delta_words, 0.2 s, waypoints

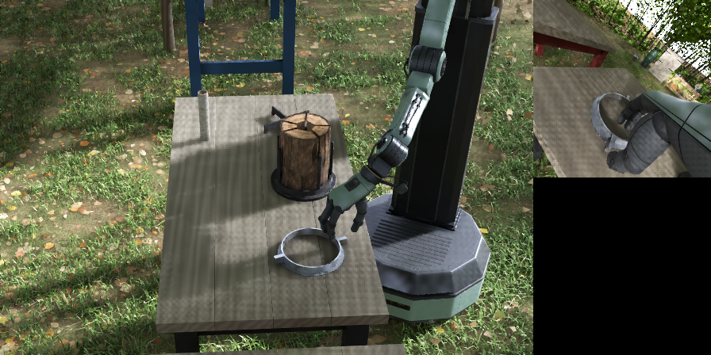R 218 1354 1609, -9 99 -4, -92 -10 -38, 56, tips 20 19 149, 31 94 150, 8 93 150, -13 48 80. Base. Camera 1412, 0 59 81, 100 0 0

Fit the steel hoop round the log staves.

R left 1 down 10 near 1 tipaway 0 close 1t500500500i500500500m500500500r501500500 B500500500
